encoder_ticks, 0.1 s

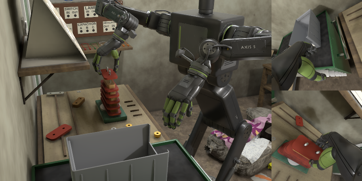R joints 112 48 -102 131 67 -91 101, 426 -176 202, 0 -1 -100, 95 -32 0, 50, tips 16 15 124, 21 80 125, 4 80 125, -13 78 122, -27 84 110. L joints 123 68 -121 120 70 -62 57, 472 291 185, -1 0 -100, -100 0 1, 78, tips 15 0 124, 21 -93 126, 4 -93 125, -13 -94 122, -27 -93 108. Torso joints 465. Base. Camera 1077 854 630, -56 -72 -40, -79 62 -1
3324,2590,884,3533,2814,1014,3195,50,16,15,124,21,80,125,4,80,125,-13,78,122,-27,84,110,3452,2826,668,3415,2843,1345,2701,78,15,0,124,21,-93,126,4,-93,125,-13,-94,122,-27,-93,108,465,0,0,2048

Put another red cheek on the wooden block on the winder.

3296,2588,869,3540,2778,1023,3213,35,16,39,119,20,65,123,5,71,124,-13,74,121,-27,84,110,3452,2826,668,3415,2843,1346,2701,79,15,0,124,21,-93,126,4,-93,125,-13,-93,122,-27,-95,108,465,0,0,2048
